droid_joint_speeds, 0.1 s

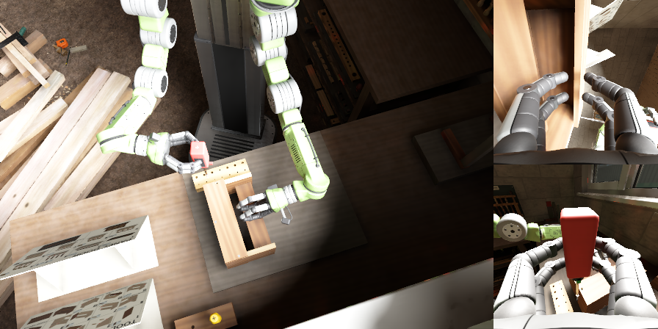R joints -2 -5 56 68 126 -122 69, 478 65 1165, -11 98 -16, 99 11 0, 35, tips 18 -22 144, 18 29 147, -18 29 147, -18 -22 144. L joints 33 -12 70 22 111 -108 116, 567 219 974, 51 -83 -24, 12 -21 97, 23, tips 19 19 147, 18 -20 146, -18 -19 146, -18 19 147. Torso joints 752. Base. Camera 888 334 2208, -37 -11 -92, -24 97 -2

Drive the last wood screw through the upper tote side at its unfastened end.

[-0.23, 0.19, -0.06, -0.10, -0.27, 0.29, -0.11, 0.84, 0.000, 0.000, 0.000, 0.000, 0.000, 0.000, 0.000, 0.000, 0.000, 0.000, 0.000, 0.000, 0.00, 0.00, 0.00, 0.00, 0.00, 0.00, 0.00, 0.82, 0.000, 0.000, 0.000, 0.000, 0.000, 0.000, 0.000, 0.000, 0.000, 0.000, 0.000, 0.000, 0.000, 0.000, 0.000, 0.00]
